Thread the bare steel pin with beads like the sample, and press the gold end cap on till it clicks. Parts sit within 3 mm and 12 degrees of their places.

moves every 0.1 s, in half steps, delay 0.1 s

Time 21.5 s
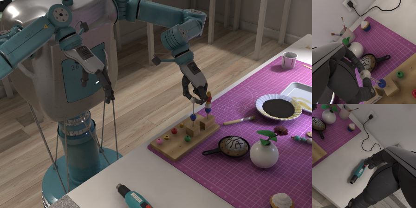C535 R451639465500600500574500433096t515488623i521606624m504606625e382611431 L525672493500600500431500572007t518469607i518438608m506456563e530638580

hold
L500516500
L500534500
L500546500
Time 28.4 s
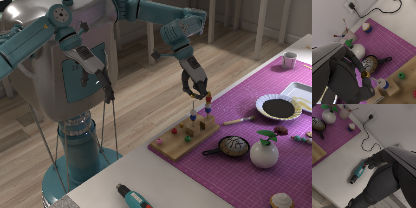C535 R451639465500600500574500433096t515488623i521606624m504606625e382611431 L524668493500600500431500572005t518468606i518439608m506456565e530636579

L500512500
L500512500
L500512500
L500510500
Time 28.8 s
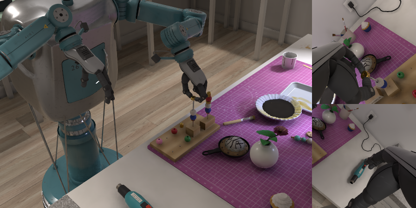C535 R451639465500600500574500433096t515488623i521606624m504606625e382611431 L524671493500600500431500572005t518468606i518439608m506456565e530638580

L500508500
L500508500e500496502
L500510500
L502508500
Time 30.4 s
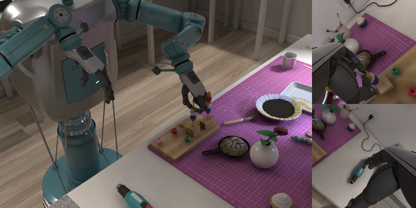C535 R451639465500600500574500433096t515488623i521606624m504606625e382611431 L524681493500600500431500572005t518468606i518439608m506456565e529642581

Li500501500
L500500500500502500500t500501500i500499500
Lt500502500
Lt500503501i500498500
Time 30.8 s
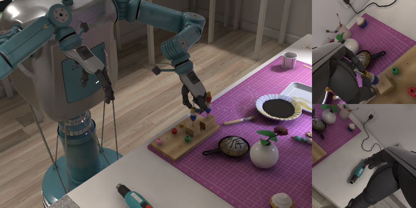C535 R451639465500600500574500433096t515488623i521606624m504606625e382611431 L524681493500600500431500573006t518469606i518438608m506456565e529642581

Lt500503501i500498500
L500494500t499506500i499494499m500500502
L500474500t499508499i499491499m500501505
L500448500500498500500m500500506
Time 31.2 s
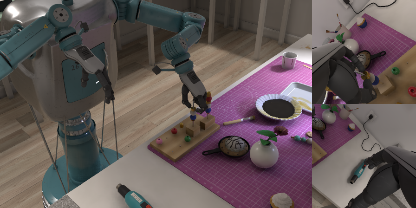C535 R451639465500600500574500433096t515488623i521606624m504606625e382611431 L524679493500600500431500573016t517475606i517432607m506456567e529641581

L498422498i499495500m500500506
L490414500m500500505e505454485
L460462502500506500500
L431522501500512500500
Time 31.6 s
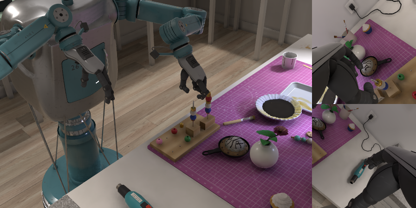C535 R451639465500600500574500433096t515488623i521606624m504606625e382611431 L523664493500600499431500572022t517479606i517428607m506457573e530635578

L427568502502512500500
L441584501500508500500
L465596501500506500500
L486600501e490546510
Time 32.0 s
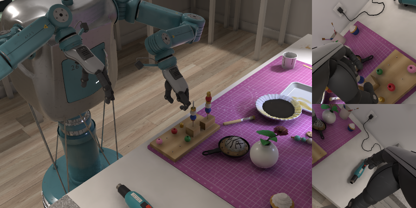C535 R451640465500600500574500433096t515488623i521606624m504606625e382611431 L509679493500600500437500577022t517479606i517428607m506457574e528641576

L496592501e490538510
L500574500e490532510
L500546500e493522505
L500524500e496512503
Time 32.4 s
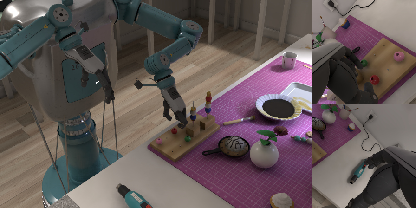C535 R451639465500600500574500433096t515488623i521606624m504606625e382611431 L508696493500600500437500578022t517479606i517428607m506457574e526650578

L500510500
hold
hold
hold
L502514500t500498500i500503500
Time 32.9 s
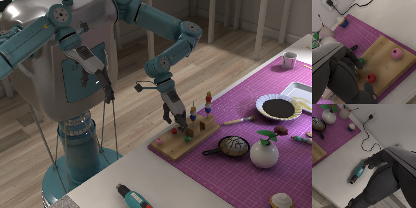C535 R451639465500600500574500433096t515488623i521606624m504606625e382611431 L508698493500600500437500578022t517479606i517428607m506457574e525651579

L502528500t500495500i500505500
L500530498
L500524498i500505500
L500514500i500505500
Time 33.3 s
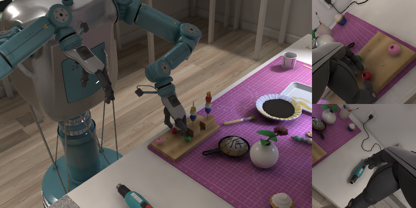C535 R451639465500600500574500433096t515488623i521606624m504606625e382611431 L508703493500600500437500578015t517475606i517432607m506457574e524653579

L500506500t501498500i501505500
Lt501498500i501505500
Lt501497500i501505500
Lt500496500i500505500
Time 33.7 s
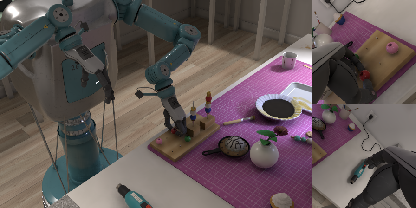C535 R451639465500600500574500433096t515488623i521606624m504606625e382611431 L508705493500600500437500578010t518472606i518438608m506457574e524654579

Lt499500500i500501499
L500498500t500498499i500502498m500500498
L500484502t500497498i501503497m500500497
L500462500t501496498i501505498m500500497
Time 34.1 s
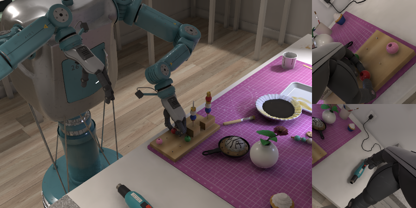C535 R451640465500600500574500433096t515488623i521606624m504606625e382611431 L508703493500600500437500578008t518471606i518439607m506457572e524654579

L500432500m500500497e513466493
L502410500t500497499m500500497e517454491
L506398501m500500497e517448491
L508394500t499498499m500500497e514446489
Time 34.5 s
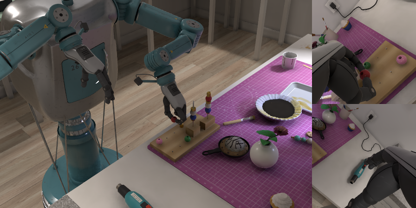C535 R451639465500600500574500433096t515488623i521606624m504606625e382611431 L508689493500600500437500578006t519469606i518439608m507457569e526648578

L513392502e512444489
L521400502m500500497e511448496
L547436503
L568472503
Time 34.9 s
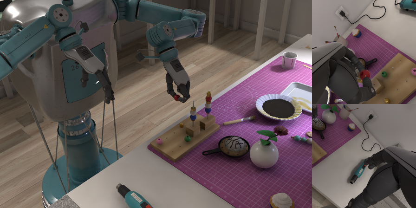C535 R451639465500600500574500433096t515488623i521606624m504606625e382611431 L514667493500600500437500578006t518469606i518439608m507457565e530635577

L562494504m500499498
L541500502
L523502502
L513500502
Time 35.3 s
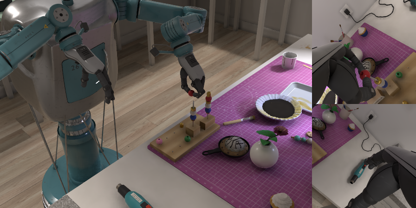C535 R451639465500600500574500433096t515488623i521606624m504606625e382611431 L523666494500600500437500578007t518469606i518439608m507456563e531635581

hold
hold
hold
L500504498
L499506496
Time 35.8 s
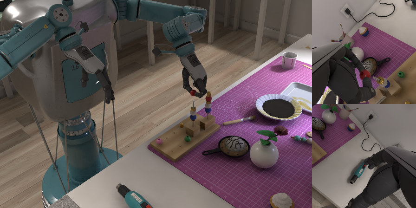C535 R451639465500600500574500433096t515488623i521606624m504606625e382611431 L524666494500600500437500578007t518469606i518439608m507456563e531635582

L501510494
L501512496
L502512498
L500510498
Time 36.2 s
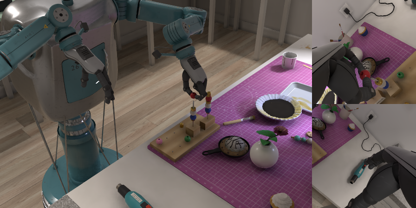C535 R451639465500600500574500433096t515488623i521606624m504606625e382611431 L524668493500600500437500578007t518469606i518439608m507456563e530636581

L500510498
L500510500
L500510500
L500510500
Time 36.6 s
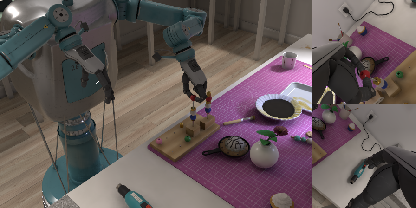C535 R451639465500600500574500433096t515488623i521606624m504606625e382611431 L524670493500600500437500578007t518469606i518439608m507456563e530637581

L500510500
L500510500
L500510500
L500508500
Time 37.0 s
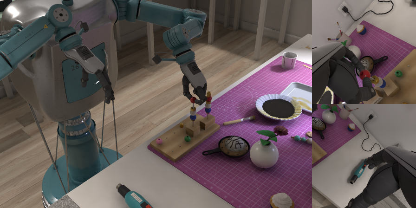C535 R451639465500600500574500433096t515488623i521606624m504606625e382611431 L524673493500600500437500578007t518469606i518439608m507456563e530638581

L500508500
L500510500
L500510500
L500510500
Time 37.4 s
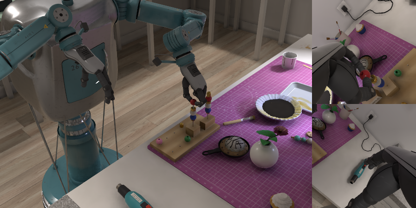C535 R451639465500600500574500433096t515488623i521606624m504606625e382611431 L524674493500600500437500578007t518469606i518439608m507456563e530639581

L500510498
L500510498
L500510498
L500510500
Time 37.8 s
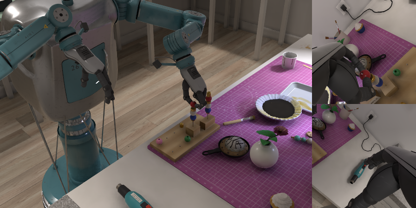C535 R451639465500600500574500433096t515488623i521606624m504606625e382611431 L524677493500600500437500578007t518469606i518439608m507456563e530640582

L500508500
L500506500
L500502500
hold
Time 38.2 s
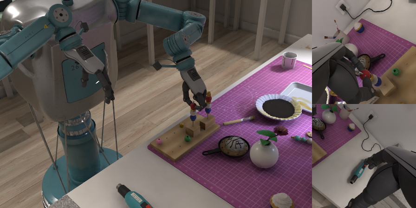C535 R451639465500600500574500433096t515488623i521606624m504606625e382611431 L524678493500600500437500578007t518469606i518439608m507456563e529641582

hold
Lt499499499i501503499
L500500500500502500500t499500500i500501500
Lt500501500i500499500
Lt500502500
Lt500502500i500498500
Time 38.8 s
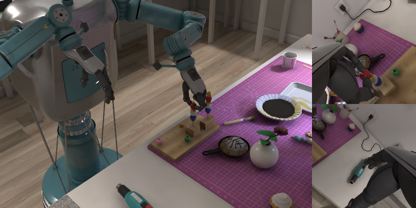C535 R451639465500600500574500433096t515488623i521606624m504606625e382611431 L524678493500600500438500578009t518470606i518437608m507456563e529641582

L500496500t500503500i500498500
L500474500t499506501i499494499m500501503e504480497
L500452500500496500500t499504500m500500506
L495452507500484500500t499502500i499496500m500500506
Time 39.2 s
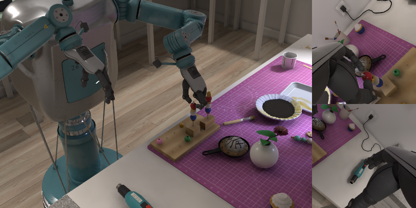C535 R451639465500600500574500433096t515488623i521606624m504606625e382611431 L524674493500600500438500578015t518475607i518433608m507456565e530639582

L488468511500474500500m500500506
L486486513500466500500m500500505
L486494513500462500500m500500504
L487498515500462500500
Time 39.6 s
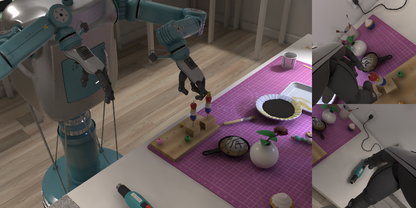C535 R451640465500600500574500433096t515488623i521606624m504606625e382611431 L522668495500600500421500561017t517476606i517431608m507456573e529636577

L485500515500462500500e493496475
L485502515500462500500e495482474
L486502513502462500500e497468474
L488502512502462500500m500500501e497462474
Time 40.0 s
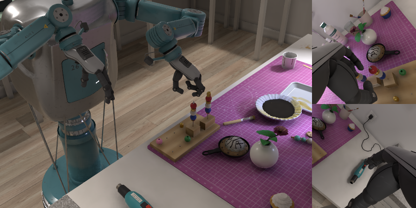C535 R451639465500600500574500433096t515488623i521606624m504606625e382611431 L519668498500600499408500540017t517476606i517431608m507456574e529635573

L488504512500462500500e495462474
L488506512500462502500e493464475
L490512510500464502500e493466475
L490534510500472500500e494476481
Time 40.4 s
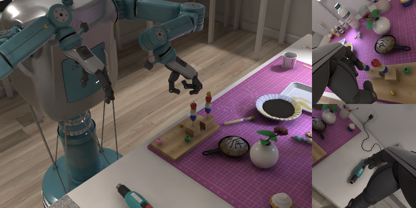C535 R451639465500600500574500433096t515488623i521606624m504606625e382611431 L516670501500600500400500510017t517476606i517431608m507456575e527625567

L488562512500482500500e496490489
L492586510e494500489
L496600503e494520491
L500596500e494538491
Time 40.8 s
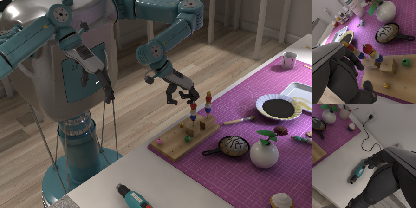C535 R451639465500600500574500433096t515488623i521606624m504606625e382611431 L515684503500600500400500502017t517476606i517431608m507456575e527624565

L500580500e495542495
L500550500500500500500
L500524500
L500508500
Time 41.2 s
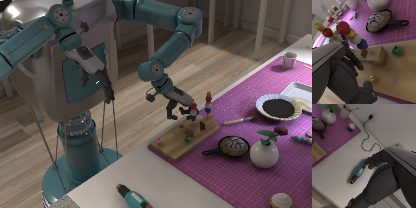C535 R451639465500600500574500433096t515488623i521606624m504606625e382611431 L515698503500600500400500502017t517476606i517431608m507456575e525632564

hold
L500500500
hold
L500502500t500497500i500503500
L500516500t501495500i501505500
L498528498i501505500
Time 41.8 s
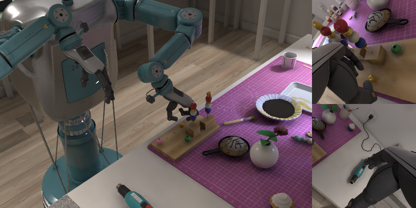C535 R451639465500600500574500433096t515488623i521606624m504606625e382611431 L515700503500600500400500502014t517473607i517433608m507456575e525633564

L498530498i501505500
L500524500t500498500i500505500
L500514500i500505500
L500506500t500498500i501505500
